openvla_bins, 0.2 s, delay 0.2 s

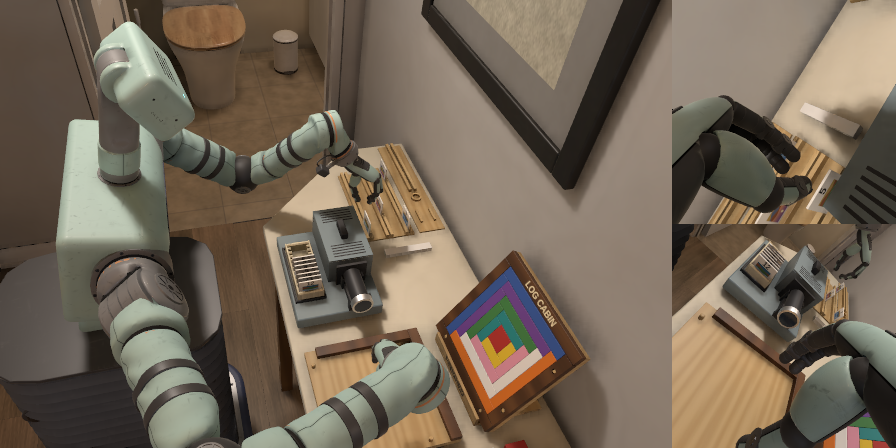R 77 261 936, -5 70 71, -9 -71 70, 68, tips 13 -1 104, 18 80 105, 4 79 105. L 66 -60 1311, -4 72 70, -100 -8 2, 13, tips 13 -26 104, 17 -52 105, 3 -52 105. Base. Camera 1013, 5 -71 -71

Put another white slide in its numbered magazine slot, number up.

128 128 128 128 128 128 217 128 128 128 128 128 128 128 128 128 130 140 145 129 112 110 42 128 128 128 128 128 128 128 128 128 128 128 128
